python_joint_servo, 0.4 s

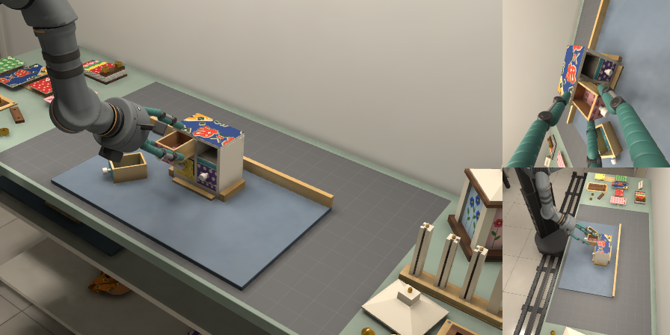R joints -1 35 67 104 -64 -61 -123, 689 -40 145, 62 52 -59, 33 -85 -41, 65. Torso joints 905. Base. Camera 557 -1235 864, 22 81 -54, 97 -22 5
arm.servo_j([-0.018, 0.616, 1.164, 1.823, -1.121, -1.063, -2.139])
arm.gripper.move(0.065)
torso.move(0.905)
base.move(0.000, 0.000, 0.000)

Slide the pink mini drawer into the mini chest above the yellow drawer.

arm.servo_j([-0.050, 0.567, 1.177, 1.759, -1.087, -1.035, -2.087])
arm.gripper.move(0.056)
